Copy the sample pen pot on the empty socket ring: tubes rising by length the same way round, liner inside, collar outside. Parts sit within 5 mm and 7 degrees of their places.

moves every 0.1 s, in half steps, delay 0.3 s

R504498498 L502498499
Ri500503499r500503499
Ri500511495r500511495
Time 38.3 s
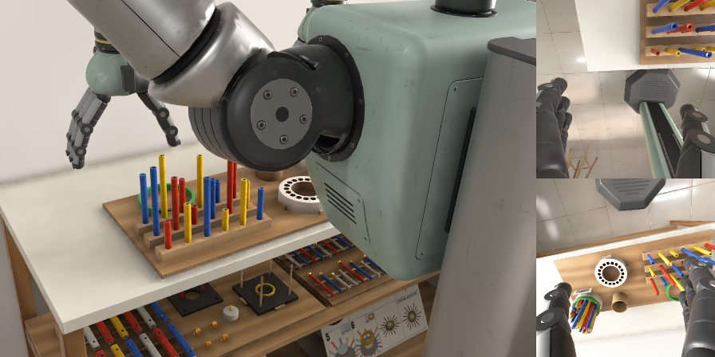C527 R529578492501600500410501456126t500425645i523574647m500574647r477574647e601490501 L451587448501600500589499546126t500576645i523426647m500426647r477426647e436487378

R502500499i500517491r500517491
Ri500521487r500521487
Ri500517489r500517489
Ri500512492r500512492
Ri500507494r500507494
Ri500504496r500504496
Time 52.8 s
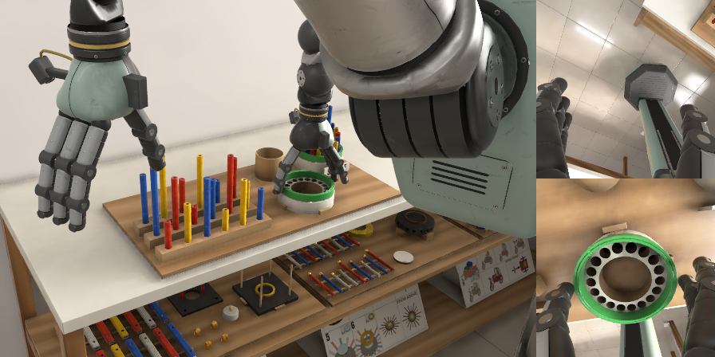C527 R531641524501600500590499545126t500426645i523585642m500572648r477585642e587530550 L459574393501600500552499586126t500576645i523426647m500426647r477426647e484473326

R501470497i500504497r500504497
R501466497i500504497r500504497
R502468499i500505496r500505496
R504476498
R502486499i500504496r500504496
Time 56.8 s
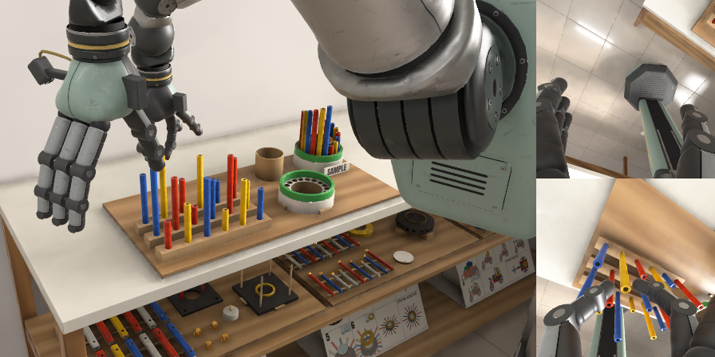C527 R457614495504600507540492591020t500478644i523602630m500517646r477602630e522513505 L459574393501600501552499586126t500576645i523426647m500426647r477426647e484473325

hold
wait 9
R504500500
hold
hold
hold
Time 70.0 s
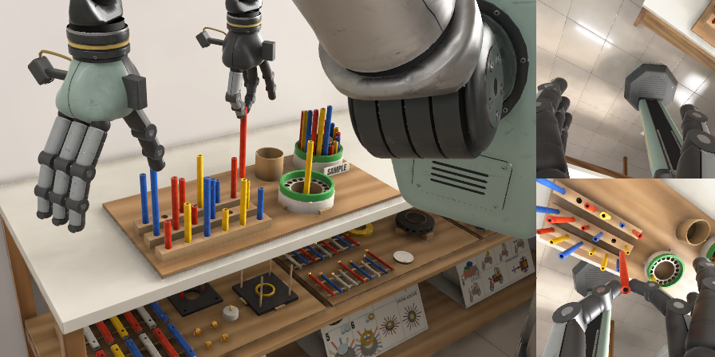C527 R496591504504600507541492591006t500486644i523582643m500511645r477582643e556494529 L459574393501600501552499586126t500576645i523426647m500426647r477426647e484473325

R580530532500504500500
R570530528e555520525
R556530520e542516518
R538526515502502499500
R525524507
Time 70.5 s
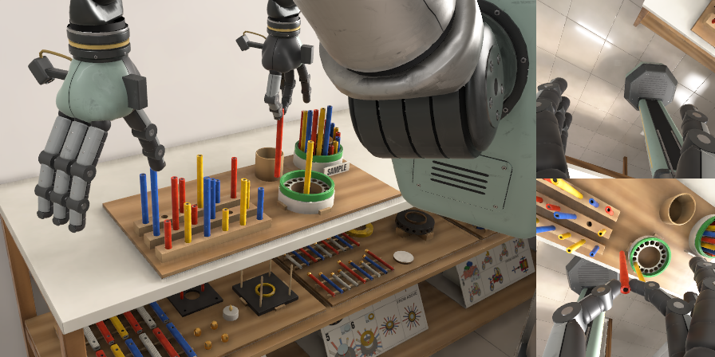C527 R515595511504600507544492590006t500486644i523579645m500511645r477579645e572498539 L459574393501600501552499586126t500576645i523426647m500426647r477426647e484473325

R515518505
hold
hold
hold
R506502493
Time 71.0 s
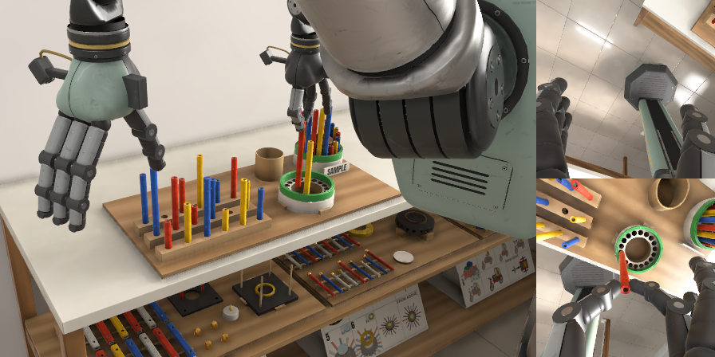C527 R524603515504600507545492589006t500486644i523579645m500511645r477579645e580502542 L459574393501600500551499586126t500576645i523426647m500426647r477426647e484473326

R509510490
R506518493
R504522498
R502520499
R502518499498500501500
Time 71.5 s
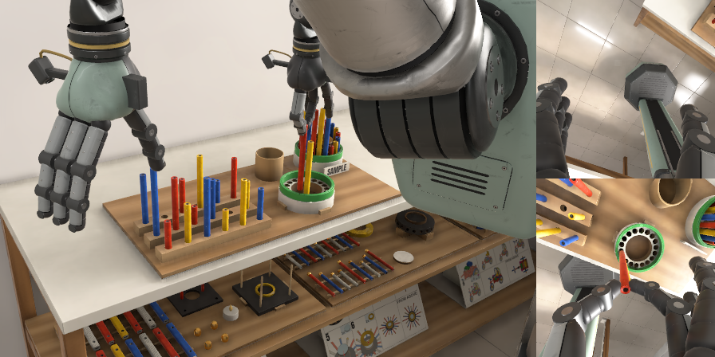C527 R525605514504600507545492589006t500486644i523579645m500511645r477579645e579503543 L459574393500600500552499586126t500576645i523426647m500426647r477426647e484473326

R502518499
R502518499
R502522499
R502524499
R501516497
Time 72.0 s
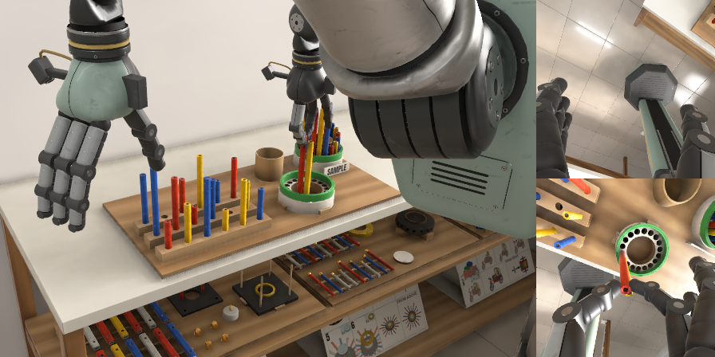C527 R526610514504600506545492589006t500486644i523579645m500511645r477579645e578506543 L459574393501600500552499586126t500576645i523426647m500426647r477426647e484473326

hold
hold
hold
Rt500505498m500493498
Rt500501500m500499500
Rt500499500m500501500
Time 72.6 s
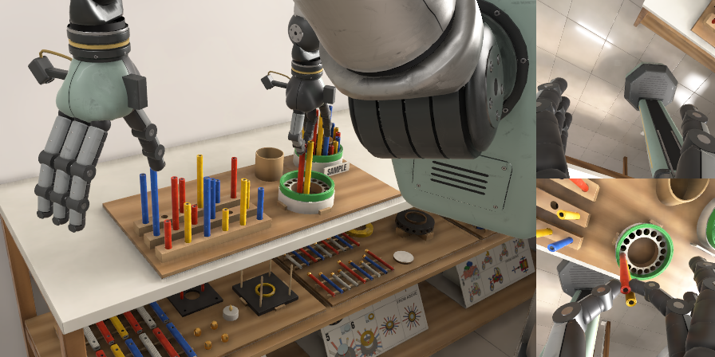C527 R525614514504600506545492589006t500487644i523579645m500511645r477579645e577508544 L459574393500600500552499586126t500576645i523426647m500426647r477426647e484473326

Rt500499500
Rt500499500m500500499
Rt500498500m500501500
Rt500495500m500504500
Rm500504500
Rt500497500i500507497m500504500r500507497
Rt500498500i500513493r500513493
R502490499i500514492m500502501r500514492
R499472498i500513491r500513491
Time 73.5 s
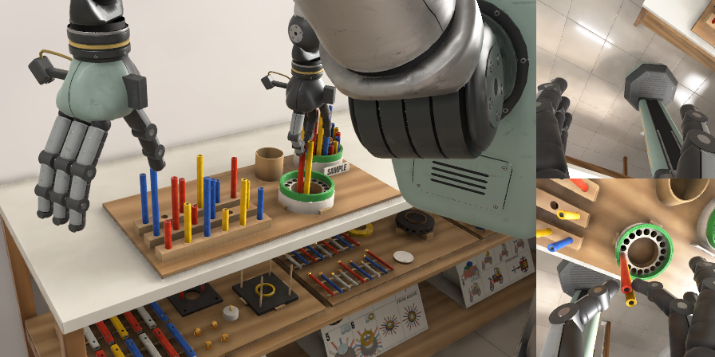C527 R525614514504600506545492589016t500481644i523579645m500516646r477579645e577508544 L459574393501600500552499586126t500576645i523426647m500426647r477426647e484473326

R493462492i500512491r500512491
R485466484i500509493m500501500r500509493
R473476476500502500500i500506495r500506495e465478482
R460488466500504500500t500499501i500503497r500503497
R446496457500504500500
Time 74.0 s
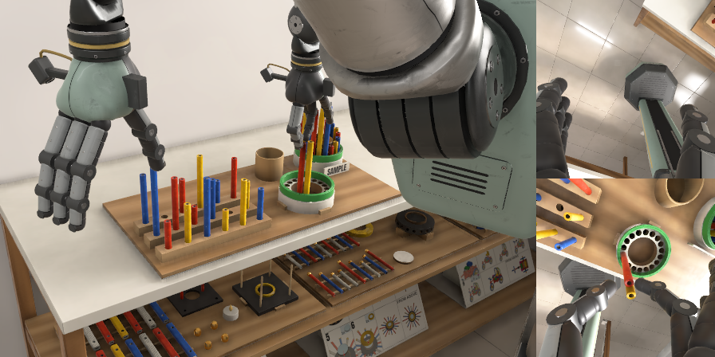C527 R525610513504600506545493589020t500480644i523596634m500518647r477596634e577506543 L459574393500600500552499586126t500576645i523426647m500426647r477426647e484473326

R432500445500506500500
R421498437500506500500
R420500435500506500500i500501500r500501500
R420500435498506501500e415500444
R422500437498506501500
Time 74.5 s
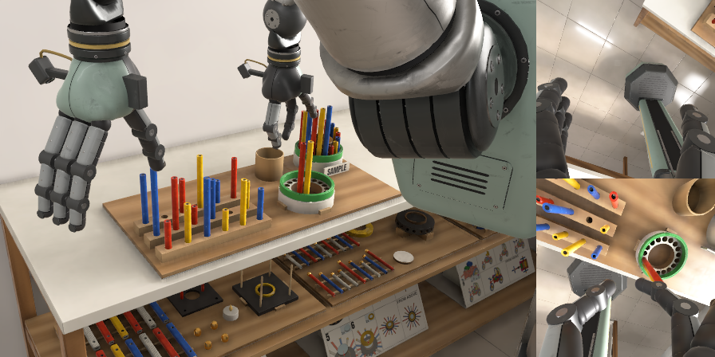C527 R511607504504600507548492587022t500479645i523602629m500519647r477602629e562502537 L459574393500600500551499586126t500576645i523426647m500426647r477426647e484473326

R428498441501506502500
R441500451501506502500
R454504462
R465510473498502501500
R477520481
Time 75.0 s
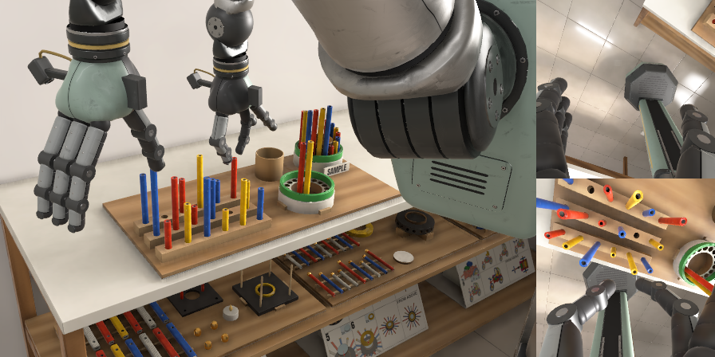C527 R489607487505600507553492585022t500479645i523603629m500519647r477603629e539503521 L459574393500600500552499586126t500576645i523426647m500426647r477426647e484473326

R487534490501502502500
R494538496501502502500
R499532498
R502522499
hold
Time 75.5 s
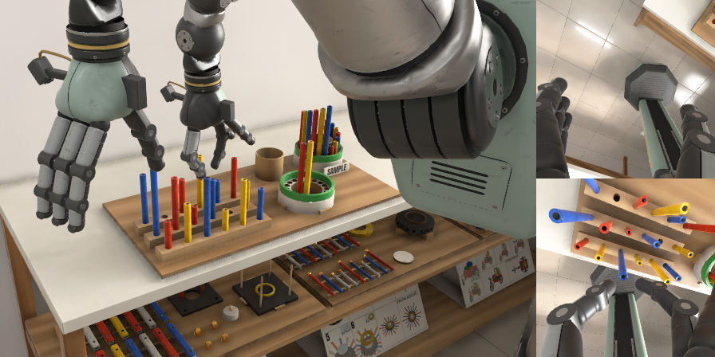C527 R480612480505600507555492583022t500479645i523603629m500519647r477603629e530507513 L459574393501600500552499586126t500576645i523426647m500426647r477426647e484473325

hold
R504498500
hold
hold
hold
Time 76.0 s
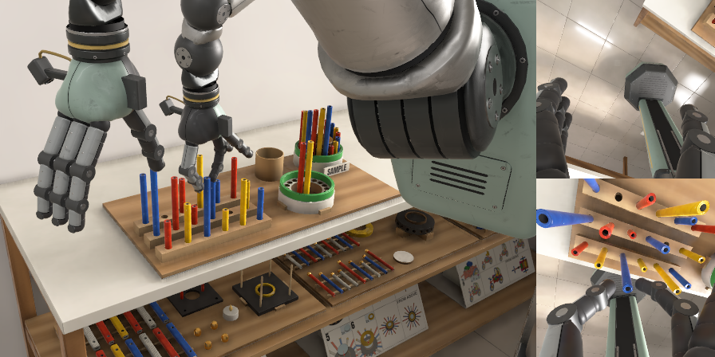C527 R479617479505600507555492583022t500479645i523603629m500519647r477603629e528511513 L459574393501600501552499586126t500576645i523426647m500426647r477426647e484473325

R505498502
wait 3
R503500503t500504500m500497500
R502498506t500506500m500495500
hold
R503498501t500506500m500495500
Rt500502500m500498500
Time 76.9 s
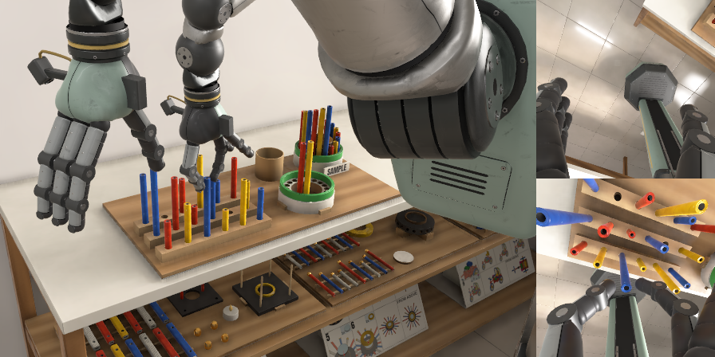C527 R479617480505600507555492583021t500480645i523603629m500519647r477603629e529511514 L459574393501600501552499586126t500576645i523426647m500426647r477426647e484473325

Rt500504498i500499501m500495498r500499501
Rt500508497i500496503m500489496r500496503
R504496500t500511495i500493506m500484493r500493506
R504476500
R503452501i500494505r500494505
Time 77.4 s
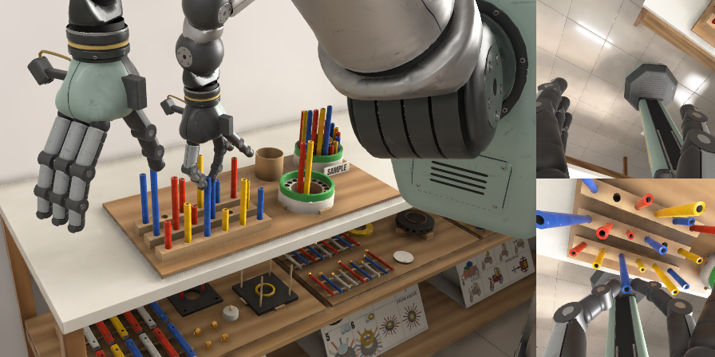C527 R479617480505600507555492583009t500486645i523602629m500513646r477602629e529510514 L459574393501600501552499586126t500576645i523426647m500426647r477426647e484473325

R503426501i500494505r500494505
R504410500i500493505r500493505e520442492
R509408507e529426486
R516414513e535432490
R525428520
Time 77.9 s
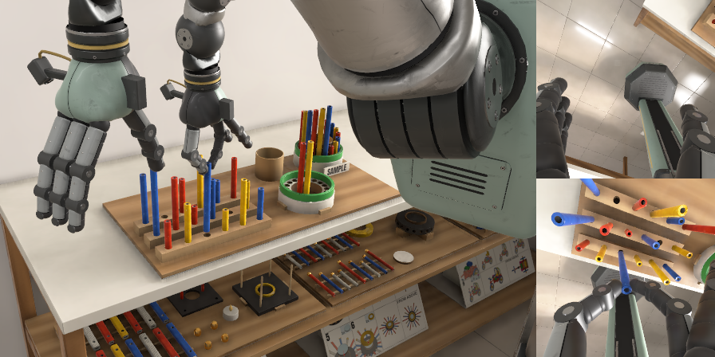C527 R479607480505600506555492583006t500487644i523594636m500512646r477594636e531505514 L459574393501600500552499586126t500576645i523426647m500426647r477426647e484473325

R533448528
R542464539e544472523
R552476548e555466523
R564490556500502500500e563476533
R576500564
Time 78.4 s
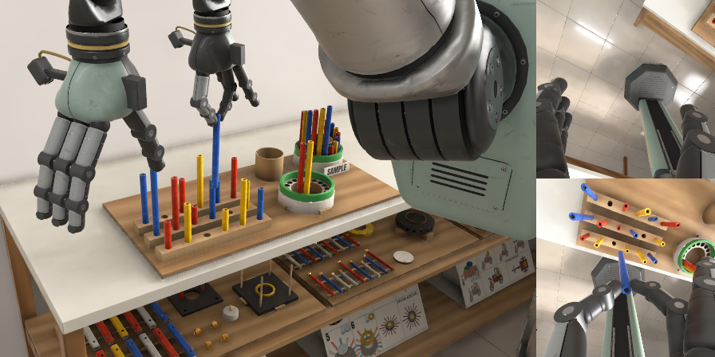C527 R484587484504600506555492583006t500487644i523586642m500512646r477586642e542490515 L459574393501600501552499586126t500576645i523426647m500426647r477426647e484473325

R577508568500502500500
R576514571
R575518567501502497500
R571526564
R560536553502502499500
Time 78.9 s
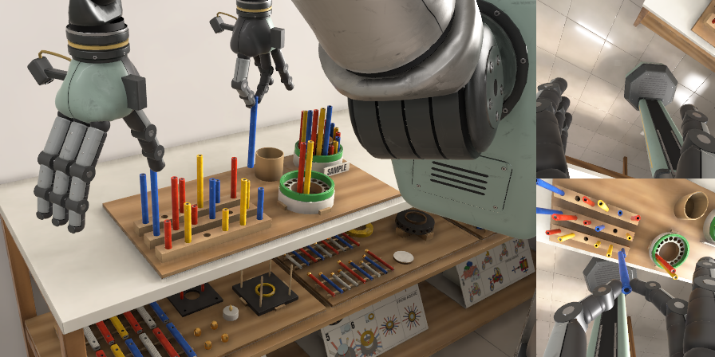C527 R501585499504600506557493582006t500487644i523586642m500512646r477586642e561485526 L459574393501600501552499586126t500576645i523426647m500426647r477426647e484473325

R550546544
R535554529
R522554517
R510544509
R505532502
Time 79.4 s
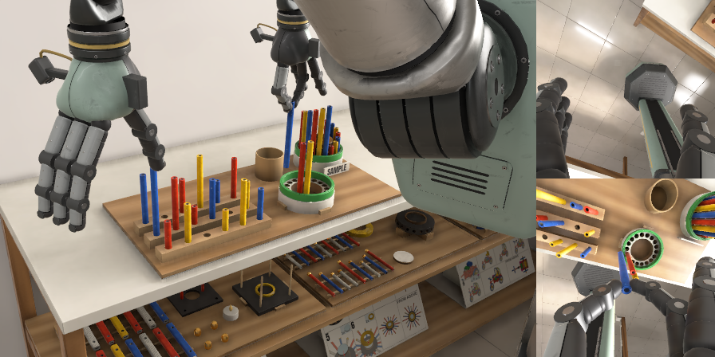C527 R519594515505600506558492581006t500487644i523586642m500512646r477586642e577493537 L459574393501600501551499586126t500576645i523426647m500426647r477426647e484473325

R504516498
hold
hold
hold
hold
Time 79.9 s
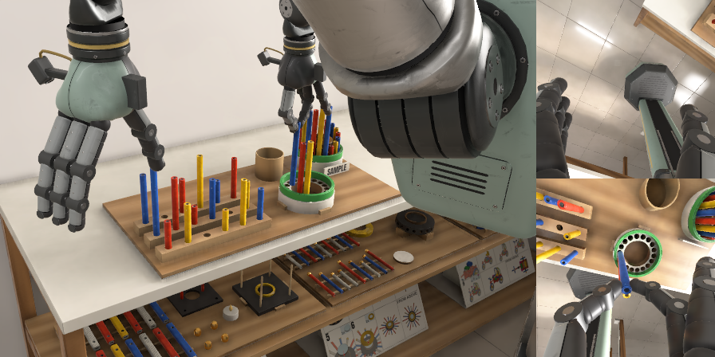C527 R522605518506600506558492581006t500487644i523586642m500512646r477586642e577499540 L459574393501600500552499586126t500576645i523426647m500426647r477426647e484473325

hold
R499498498
hold
hold
hold
R507504495
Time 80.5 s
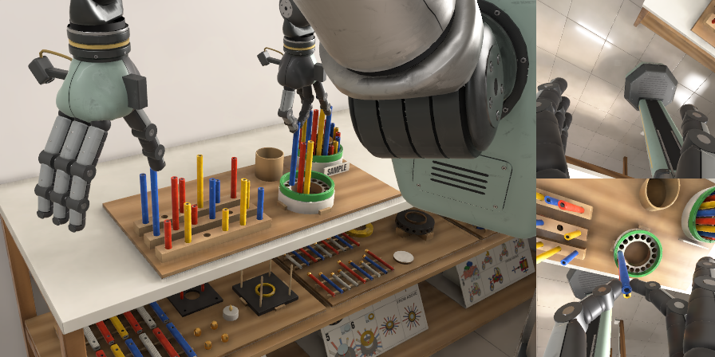C527 R522604518505600506558492581006t500487644i523586642m500512646r477586642e577499540 L459574393501600500552499586126t500576645i523426647m500426647r477426647e484473326

R510510492
R507516495
R504520498
R502520499
R502518499e494522507
R502518499e498526512
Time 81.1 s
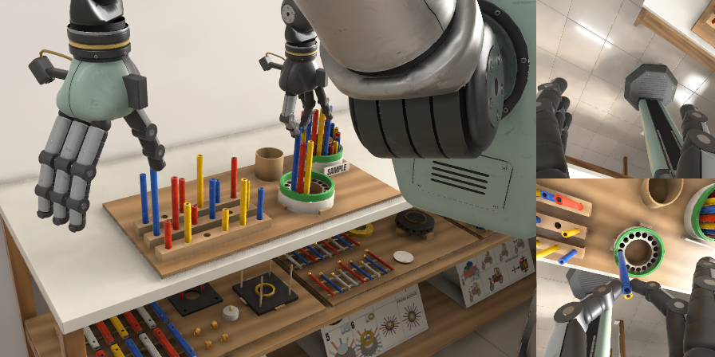C527 R523607517506600506558492581006t500487644i523586642m500512646r477586642e577500541 L459574393500600500552499586126t500576645i523426647m500426647r477426647e484473326

R502518499e495526509
R502522499
R501526497
R499516498
hold
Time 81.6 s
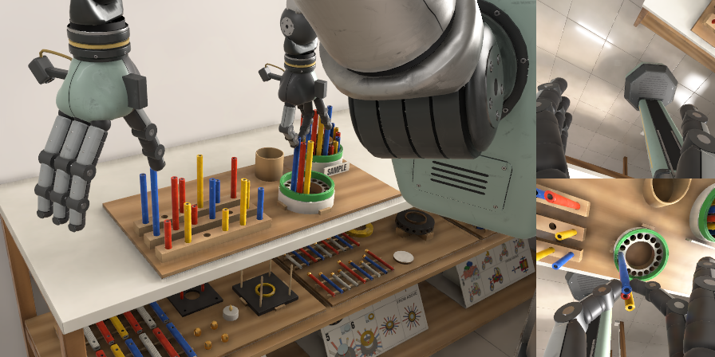C527 R523613517506600506558492581006t500487644i523587642m500512646r477587642e575505543 L459574393500600500552499586126t500576645i523426647m500426647r477426647e484473325

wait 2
Rt500505498i500501499m500492497r500501499
Rt500501500i500501500m500499500r500501500
Rt500499500m500501500
Rt500499500
Rt500499500m500501500
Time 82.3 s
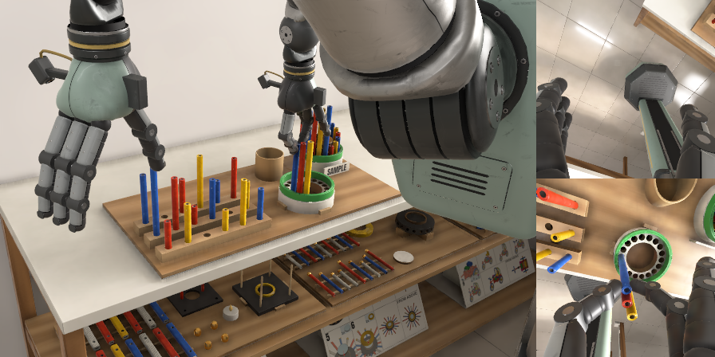C527 R523616517506600507558491581007t500487644i523586642m500512646r477586642e574508543 L459574393501600500552499586126t500576645i523426647m500426647r477426647e484473325

Rt500498500
Rt500494500m500504500
Ri500501500r500501500
Rt500496500i500504497r500504497
Rt500498500i500509493m500502500r500509493
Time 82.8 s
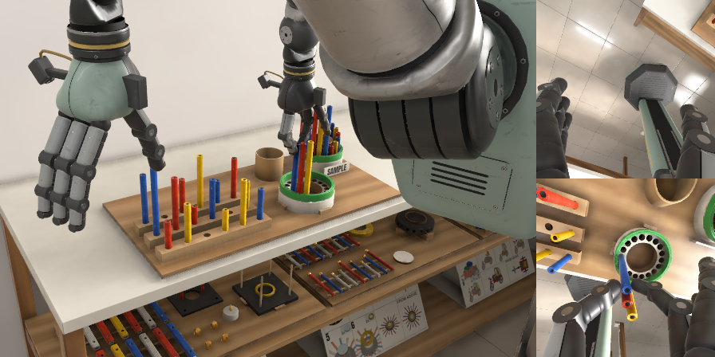C527 R522616517506600507558491581011t500485645i523587641m500514646r477587641e574508543 L459574393501600500552499586126t500576645i523426647m500426647r477426647e484473325

R502488499t500499500i500506496r500506496
R499470498t500499500i500513490m500501500r500513490
R491462495498502501500
R480466493500504500500
R464476491500508500500i500504496r500504496
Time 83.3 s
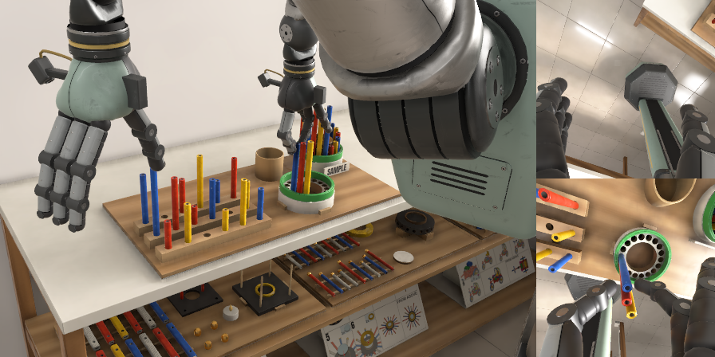C527 R522614517506600506558492581019t500480645i523592638m500518646r477592638e574507543 L459574393501600500552499586126t500576645i523426647m500426647r477426647e484473325

R445488486500510500500
R428498482500514500500
R409500477500518500500
R399500474500520500500m500501500e408502455
R396500473501520502500e410502448
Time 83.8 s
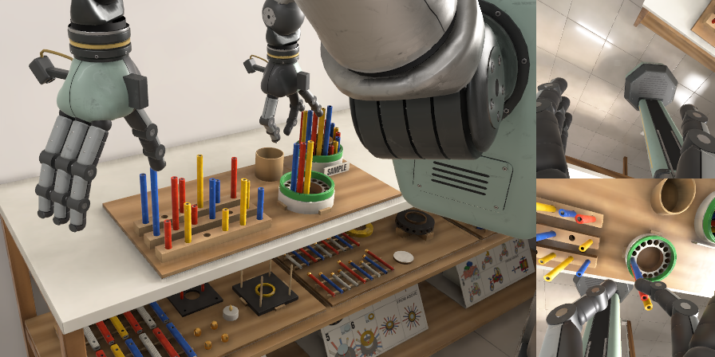C527 R510608514506600506564492576020t500480645i523602630m500518646r477602630e565504538 L459574393500600500552499586126t500576645i523426647m500426647r477426647e484473326

R408500475501518502500
R420500479499516503500
R436504485499512503500
R451510490501510502500
R467520494501508502500
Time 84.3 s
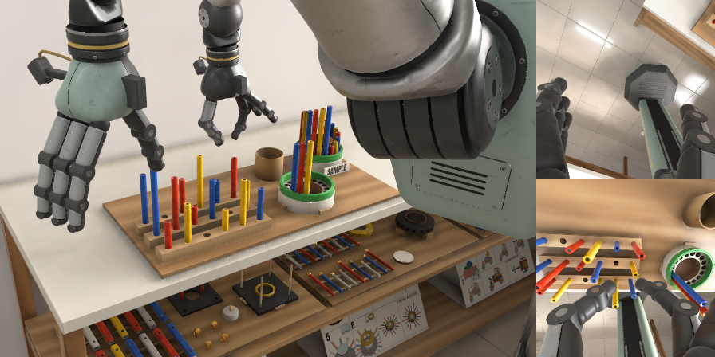C527 R485608508507600505576491565021t500480645i523602629m500519646r477602629e545505528 L459574393501600500552499586126t500576645i523426647m500426647r477426647e484473325

R481532495
R493538499
R500534500500500500500
R503524501
hold
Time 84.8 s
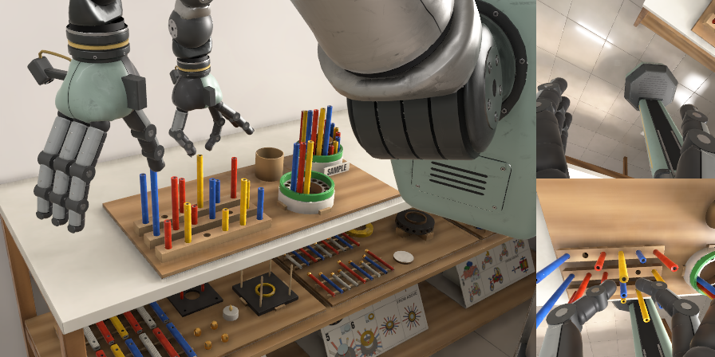C527 R474615506507600505580492559021t500480645i523602629m500519646r477602629e534511520 L459574393501600500552499586126t500576645i523426647m500426647r477426647e484473325

hold
hold
hold
hold
hold
hold
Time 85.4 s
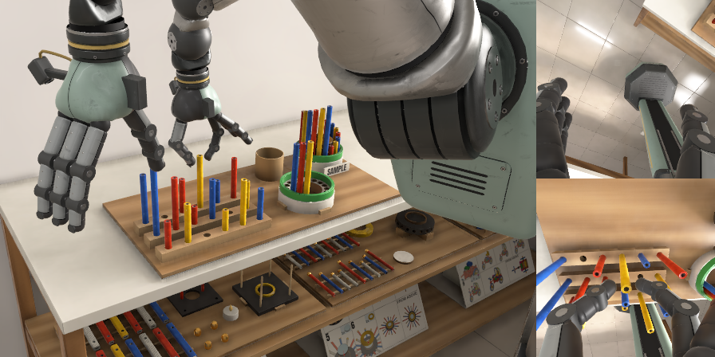C527 R474618506507600505580492559021t500480645i523602629m500519646r477602629e533513520 L459574393501600501552499586126t500576645i523426647m500426647r477426647e484473325

R505498502t500503500m500497500
Rt500504500m500496500
Rt500504500m500496500
Rt500504500m500496500
Rt500504500m500496500
Rt500504500m500496500
Rt500501500
Rt500505498i500497503m500492497r500497503
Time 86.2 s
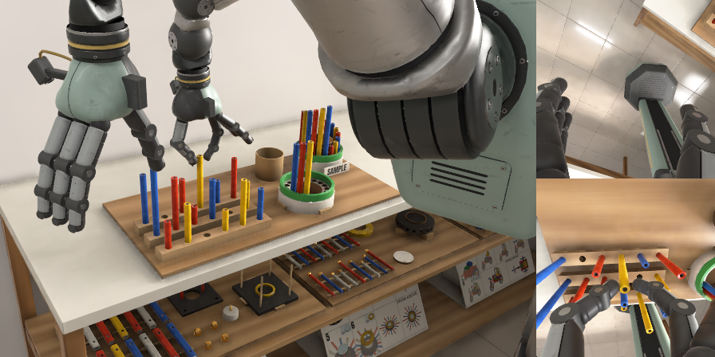C527 R474618506507600505580492559014t500484645i523602629m500515646r477602629e534513520 L459574393501600500552499586126t500576645i523426647m500426647r477426647e484473325

Rt500508496i500495505m500486494r500495504
Rt500510496i500494505m500485493r500494505
R503486501t500510496i500494505r500494505
R503462501i500494505r500494505
R504432500i500493505r500493505
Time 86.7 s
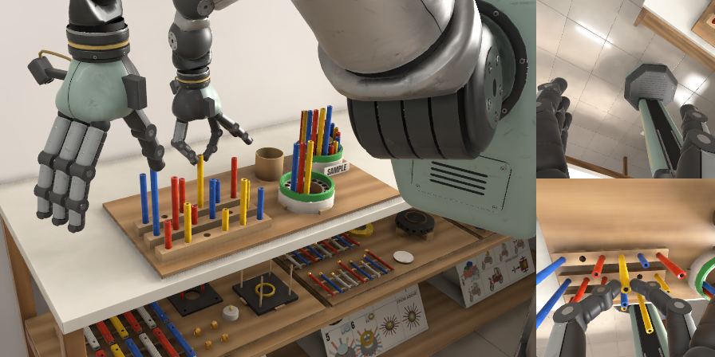C527 R474618506507600505580492559007t500487644i523600632m500511646r477599632e534513520 L459574393501600500552499586126t500576645i523426647m500426647r477426647e484473325

R512410502r500493505
R522406506i500495503r500493504
R535416512i500495503r500493504e537446506
R552432518i500494503r500493504e549440510
R570450523500502500500i500494503r500493504e563452522
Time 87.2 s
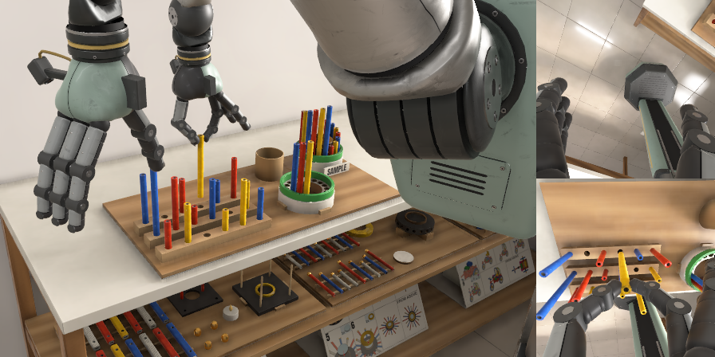C527 R475605506506600505580492559006t500487644i523591639m500511646r477591638e537506521 L459574393501600500552499586126t500576645i523426647m500426647r477426647e484473325

R587468527e573472537
R600482533499502498500i500495502e583488546
R603496536499502498500i500495502e585498545
R600510535
R587522529500502500500
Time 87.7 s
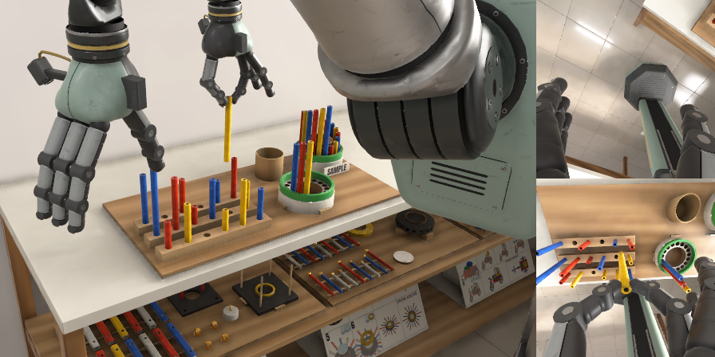C527 R490589511506600505581492558006t500487644i523583643m500511646r477581644e554492527 L459574393501600501552499586126t500576645i523426647m500426647r477426647e484473325

R570534523
R550546516501502497500
R534556510
R522556506
R510542503
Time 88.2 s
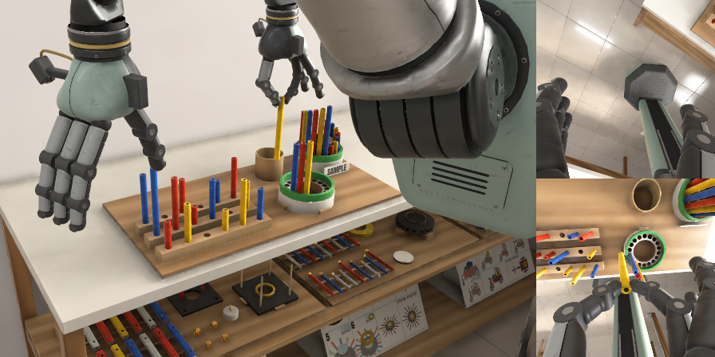C527 R515593519506600504582493557006t500487644i523579644m500511646r477580645e576495539 L459574393501600501552499586126t500576645i523426647m500426647r477426647e484473325

R504526500
R504510498
hold
hold
hold
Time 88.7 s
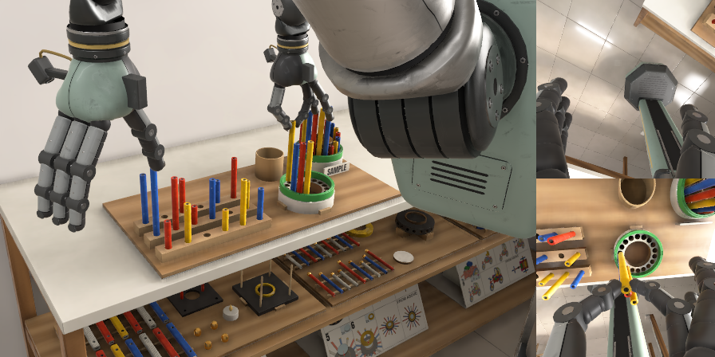C527 R520606521508600504582491557006t500487644i523579644m500511646r477580645e576502542 L459574393501600500552499586126t500576645i523426647m500426647r477426647e484473326

hold
hold
R499498498
hold
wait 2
R504504494
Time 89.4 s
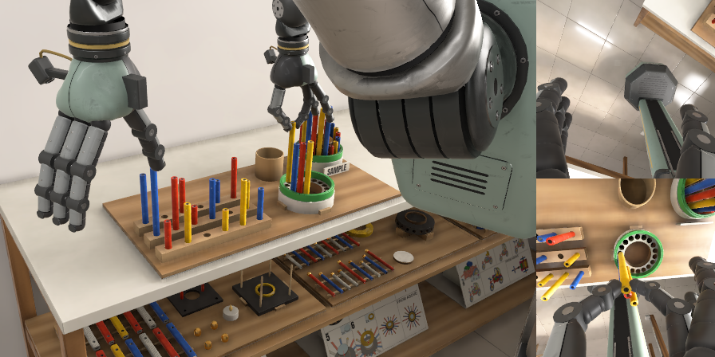C527 R520606521507600504582491556006t500487644i523579644m500511646r477580645e576502542 L459574393501600500552499586126t500576645i523426647m500426647r477426647e484473325

R507510491
R505516491
R503522497
R502522499
R502518499
R502516499
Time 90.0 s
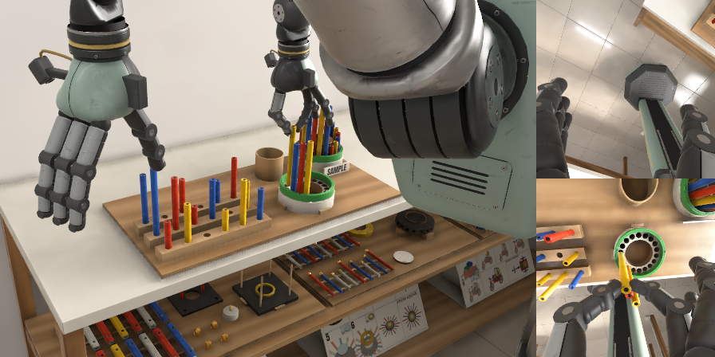C527 R520609520508600504582491557006t500487644i523579644m500511646r477580645e575504542 L459574393500600500552499586126t500576645i523426647m500426647r477426647e484473325

R502518499
R502522499
R502524499
R502516499
hold
